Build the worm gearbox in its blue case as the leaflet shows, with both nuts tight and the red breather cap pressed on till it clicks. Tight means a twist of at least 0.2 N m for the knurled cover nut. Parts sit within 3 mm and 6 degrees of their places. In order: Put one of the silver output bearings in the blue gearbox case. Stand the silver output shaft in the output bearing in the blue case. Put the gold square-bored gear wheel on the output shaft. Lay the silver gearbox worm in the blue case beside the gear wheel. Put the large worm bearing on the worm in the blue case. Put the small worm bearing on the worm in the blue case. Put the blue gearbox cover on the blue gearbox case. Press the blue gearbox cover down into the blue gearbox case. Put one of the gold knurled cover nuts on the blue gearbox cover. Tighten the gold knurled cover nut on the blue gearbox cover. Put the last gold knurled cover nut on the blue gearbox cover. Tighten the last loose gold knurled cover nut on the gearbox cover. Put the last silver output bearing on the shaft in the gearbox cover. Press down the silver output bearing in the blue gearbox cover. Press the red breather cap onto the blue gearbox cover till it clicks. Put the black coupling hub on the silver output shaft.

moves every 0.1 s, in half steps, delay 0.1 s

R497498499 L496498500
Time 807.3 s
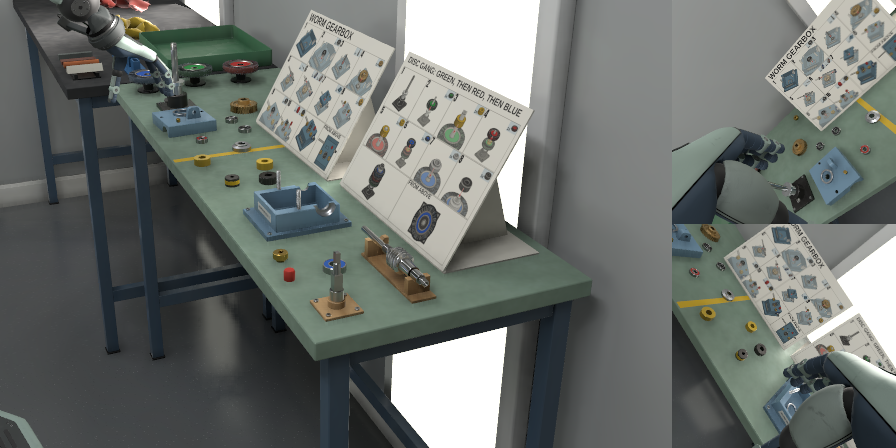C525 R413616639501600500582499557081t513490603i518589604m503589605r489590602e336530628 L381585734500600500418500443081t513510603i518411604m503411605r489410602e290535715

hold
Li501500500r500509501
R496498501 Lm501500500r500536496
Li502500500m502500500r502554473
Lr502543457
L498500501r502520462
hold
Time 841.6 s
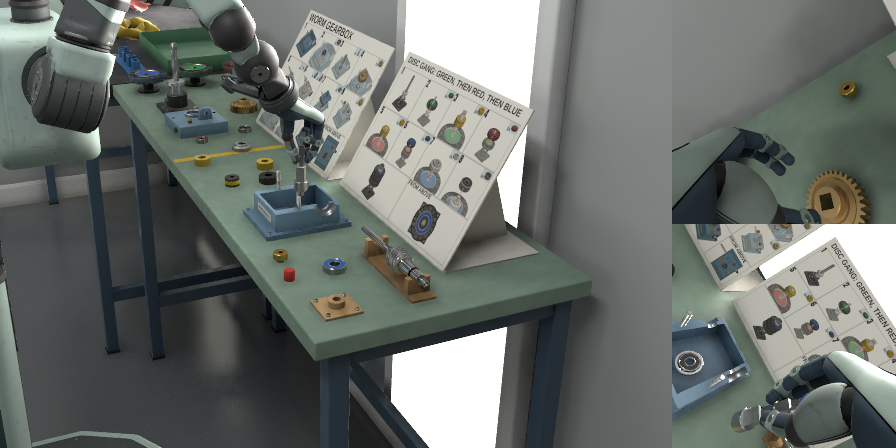C525 R485633610500600500572500569005t513531604i520549605m505549606r492536548e426532595 L443656805500600500447500415044t512489605i520433605m505432605r491466555e377583744

R480498564502462499500
R480500564501462502500
R481506561501462502500e517514526
R484526551502470499500
R487548537502478499500t498506498m500494497
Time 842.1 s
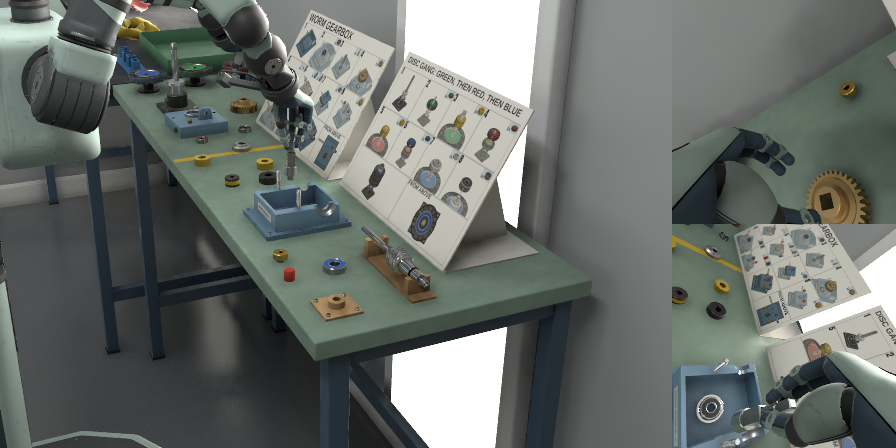C525 R480634628500600500543500590005t513531604i520549605m505549606r492536548e430536601 L443656805500600500447500415044t512489605i520433605m505432605r491466555e377583744

R492560518500488500500
R497562503
R499538496
R499512496502500499500
hold
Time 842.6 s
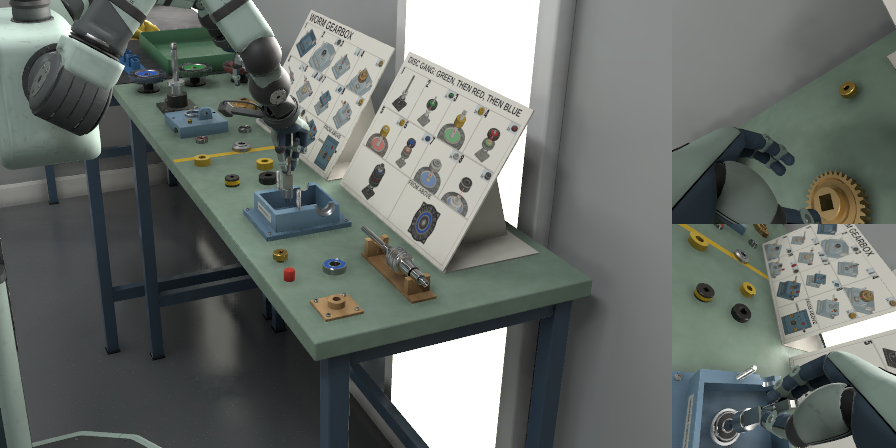C525 R479648632500600500537500593005t512531604i519548605m506549606r492536548e438542604 L443656805500600500447500415044t512489605i520433605m505432605r491466555e377583744

hold
hold
hold
R500498496
hold
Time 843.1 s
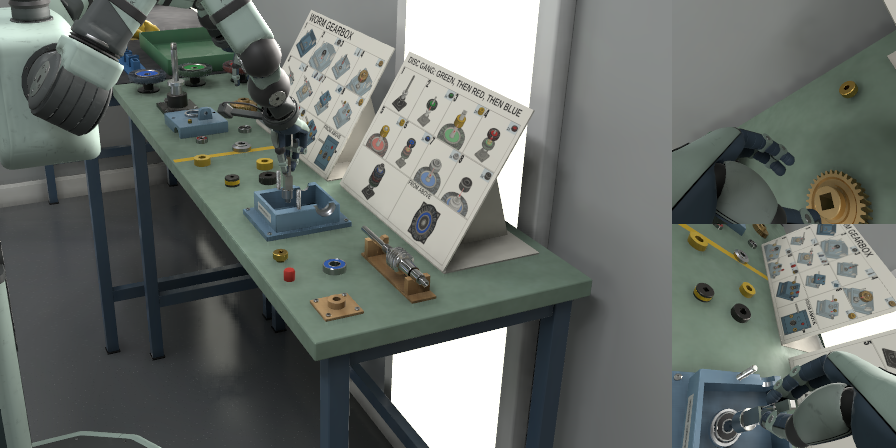C525 R479648632500600500537500593005t512531604i519548605m506549606r492536548e439542604 L443656805500600500447500415044t512489605i520433605m505432605r491466555e377583744

hold
R499498496
hold
hold
R500516496504494499500
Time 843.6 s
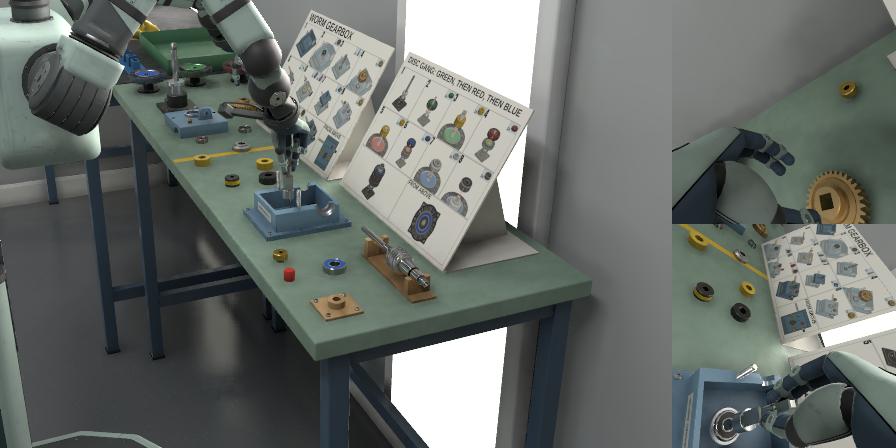C525 R479647632500600500537500593005t512531604i519548605m506549606r492536548e439542603 L443656805500600500447500415044t512489605i520433605m505432605r491466555e377583744

R500530496508490499500
R500526496508492499500
R500516496
R497510497
R496508500t500506498i500500499m499494497
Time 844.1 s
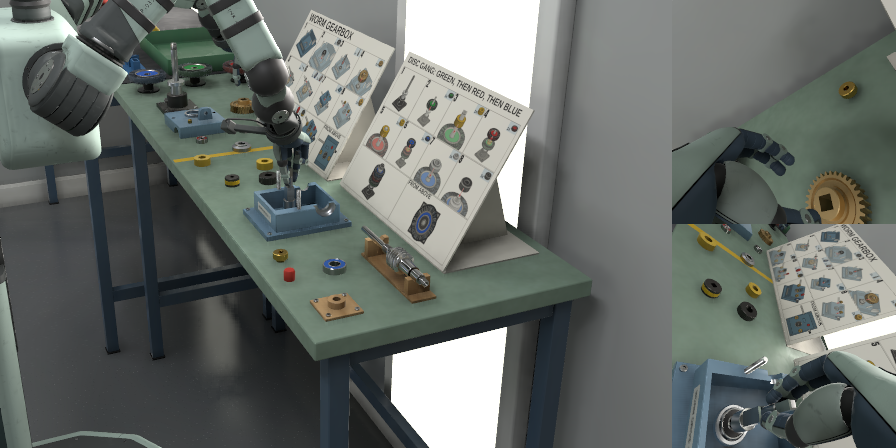C525 R479653631501600504532496595005t512531604i519548605m506549606r492536548e446547601 L443656805500600500447500415044t512489605i520433605m505432605r491466555e377583744

R497504499
hold
hold
hold
R499502496
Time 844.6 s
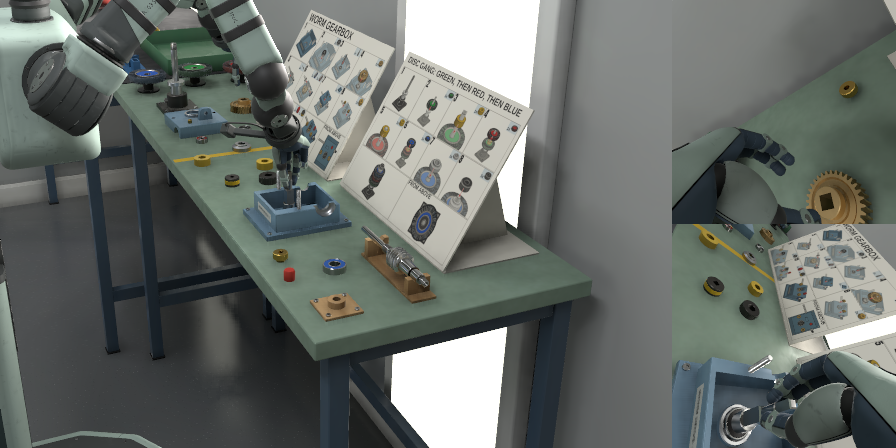C525 R479654632501600504532496595005t512531604i520549604m505549605r492536548e446547601 L443656805500600500447500415044t512489605i520433605m505432605r491466555e377583744

R499508498t500505499m500496498
R499506498t500502499m500499499
Rt500499500i500501500m500501500
hold
Rt500499500i500501500m500501500
